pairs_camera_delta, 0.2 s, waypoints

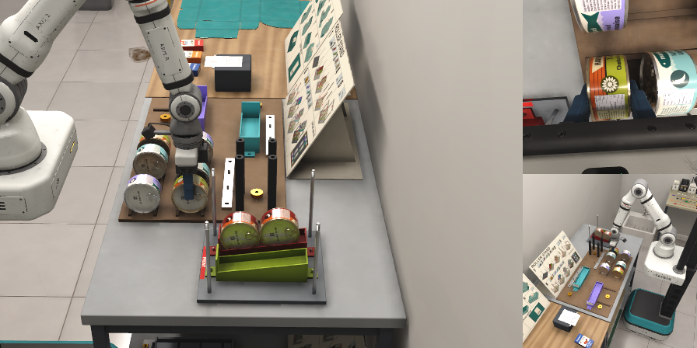R -166 33 1761, -1 84 54, 0 -54 84, 43. Base. Camera 1044, 1 -84 -54

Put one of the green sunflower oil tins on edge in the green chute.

position x=+1 y=-32 z=-21 rotation rx=+0.0 ry=+0.1 rz=-0.1 grip=-7 | base forward=+0 left=+0 turn_left=+0.0
